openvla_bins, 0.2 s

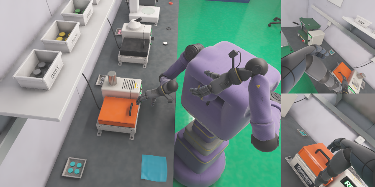R 29 63 1295, -43 64 64, -89 -18 -42, 83, tips 17 -11 104, 26 92 107, 7 92 107. L 240 -46 834, -53 -13 84, 58 -77 25, 83, tips 17 11 104, 26 -92 107, 7 -92 107. Camera 2051, 0 -65 -76

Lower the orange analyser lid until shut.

done
